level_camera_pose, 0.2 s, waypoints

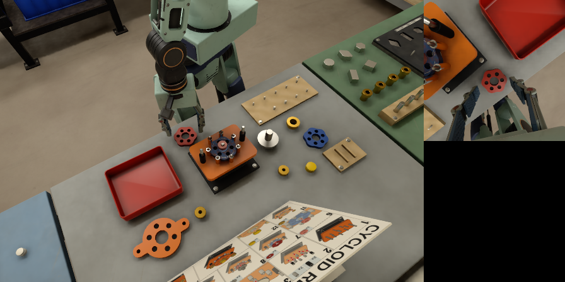R -108 640 450, 0 100 -1, -99 0 -11, 81. Base. Camera 682, -3 85 53, 100 4 0
R473660363500600499401500489081 B500500500

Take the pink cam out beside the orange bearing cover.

R475651361500600499402500482081
